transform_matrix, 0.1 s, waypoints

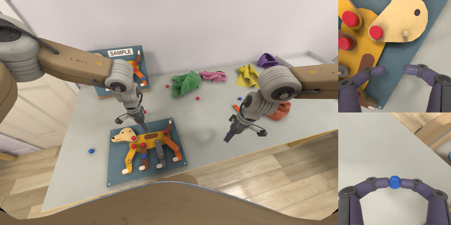R 329 -282 54, 0 -1 -100, -74 67 -1, 14, tips 0 -16 129, 0 15 129. L 382 143 46, -1 0 -100, 76 65 0, 30, tips 0 24 130, 0 -23 131. Base. Head 0 53. Camera 98 -1 552, 59 0 -80, 0 -100 0
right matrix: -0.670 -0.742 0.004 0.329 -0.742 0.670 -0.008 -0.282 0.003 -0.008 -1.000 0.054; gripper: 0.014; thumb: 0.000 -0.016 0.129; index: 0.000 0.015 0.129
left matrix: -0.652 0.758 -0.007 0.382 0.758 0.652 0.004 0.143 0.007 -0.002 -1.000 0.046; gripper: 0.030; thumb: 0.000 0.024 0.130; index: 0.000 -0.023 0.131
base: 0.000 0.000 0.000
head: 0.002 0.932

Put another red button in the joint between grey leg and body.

right matrix: -0.671 -0.742 -0.003 0.314 -0.742 0.671 0.000 -0.213 0.002 0.002 -1.000 0.054; gripper: 0.000; thumb: 0.000 -0.005 0.122; index: 0.000 -0.002 0.119
left matrix: -0.654 0.757 -0.002 0.444 0.757 0.654 -0.003 0.147 -0.001 -0.004 -1.000 0.040
base: 0.000 0.001 -0.001
head: 0.004 0.931
